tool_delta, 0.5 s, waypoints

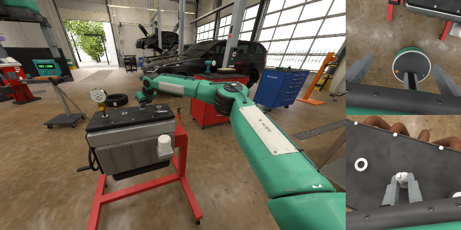R -193 293 673, -42 82 39, 68 0 74, 16. L -400 1 363, 0 100 0, 95 0 32, 110. Camera 336, 0 47 88, 100 0 0

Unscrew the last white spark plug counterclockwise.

R500506500545500435484 L499500499500500500500
